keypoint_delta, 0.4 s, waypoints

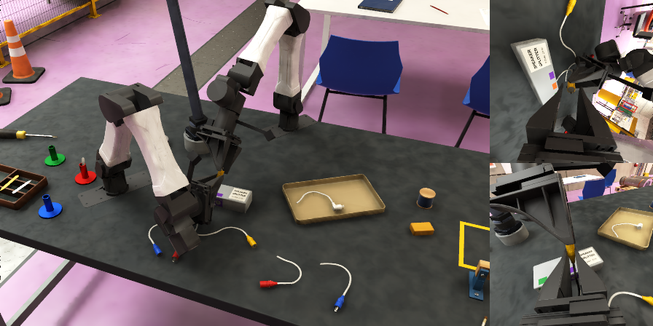R -70 731 945, 59 27 76, 80 -11 -58, 13. L -56 714 963, -34 71 -62, -49 -70 -53, 28. Camera 1680, 0 59 81, 100 0 0

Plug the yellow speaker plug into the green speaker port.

R500500500508499493491501505 L506486509499504502500503504
